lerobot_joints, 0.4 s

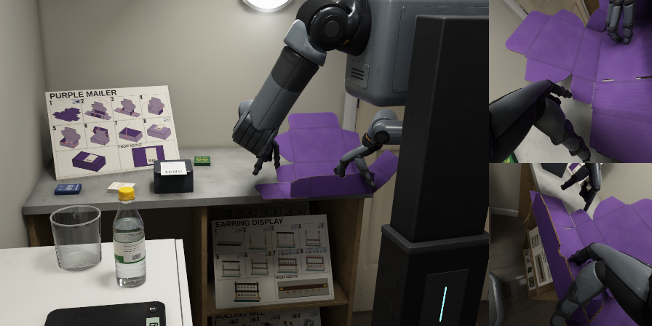R joints -1 32 -52 112 7 -59 22, 383 -62 878, -12 -10 -99, 80 58 -15, 96, tips 16 -18 119, 29 102 125, 6 106 124, -18 107 121. L joints 9 28 -26 95 40 -61 -27, 529 186 897, -3 12 -99, -63 77 11, 70, tips 17 13 122, 29 -105 124, 6 -44 75, -13 -40 67. Torso joints 847. Base. Camera -966 690 1457, 91 -26 -33, -27 -96 2
{"right_j1.pos": -1.3, "right_j2.pos": 31.6, "right_j3.pos": -52.4, "right_j4.pos": 111.7, "right_j5.pos": 6.8, "right_j6.pos": -59.1, "right_j7.pos": 22.4, "right_grip.pos": 100, "right_thumb_x.pos": 16.1, "right_thumb_y.pos": -18.0, "right_thumb_z.pos": 118.8, "right_index_x.pos": 28.6, "right_index_y.pos": 101.7, "right_index_z.pos": 124.9, "right_middle_x.pos": 5.6, "right_middle_y.pos": 106.1, "right_middle_z.pos": 124.4, "right_ring_x.pos": -18.0, "right_ring_y.pos": 107.0, "right_ring_z.pos": 121.2, "left_j1.pos": 8.9, "left_j2.pos": 28.3, "left_j3.pos": -25.7, "left_j4.pos": 95.2, "left_j5.pos": 39.6, "left_j6.pos": -61.1, "left_j7.pos": -26.5, "left_grip.pos": 73, "left_thumb_x.pos": 16.9, "left_thumb_y.pos": 12.5, "left_thumb_z.pos": 122.0, "left_index_x.pos": 29.0, "left_index_y.pos": -105.1, "left_index_z.pos": 123.8, "left_middle_x.pos": 5.6, "left_middle_y.pos": -43.7, "left_middle_z.pos": 75.2, "left_ring_x.pos": -13.1, "left_ring_y.pos": -40.3, "left_ring_z.pos": 66.8, "t1.pos": 846.6, "forward.pos": 0.0, "left.pos": 0.0, "turn_left.pos": 0.0}

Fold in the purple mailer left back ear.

{"right_j1.pos": -0.1, "right_j2.pos": 31.3, "right_j3.pos": -52.7, "right_j4.pos": 110.0, "right_j5.pos": 9.5, "right_j6.pos": -60.9, "right_j7.pos": 21.6, "right_grip.pos": 100, "right_thumb_x.pos": 16.2, "right_thumb_y.pos": -17.6, "right_thumb_z.pos": 119.0, "right_index_x.pos": 28.8, "right_index_y.pos": 105.5, "right_index_z.pos": 123.8, "right_middle_x.pos": 5.6, "right_middle_y.pos": 102.1, "right_middle_z.pos": 127.5, "right_ring_x.pos": -17.8, "right_ring_y.pos": 107.4, "right_ring_z.pos": 121.2, "left_j1.pos": -3.3, "left_j2.pos": 29.4, "left_j3.pos": -26.2, "left_j4.pos": 109.5, "left_j5.pos": 34.7, "left_j6.pos": -58.9, "left_j7.pos": -23.2, "left_grip.pos": 73, "left_thumb_x.pos": 17.0, "left_thumb_y.pos": 12.7, "left_thumb_z.pos": 122.4, "left_index_x.pos": 29.2, "left_index_y.pos": -105.7, "left_index_z.pos": 123.5, "left_middle_x.pos": 5.6, "left_middle_y.pos": -43.9, "left_middle_z.pos": 75.6, "left_ring_x.pos": -13.1, "left_ring_y.pos": -40.5, "left_ring_z.pos": 66.7, "t1.pos": 845.8, "forward.pos": 0.1, "left.pos": 0.0, "turn_left.pos": 0.0}
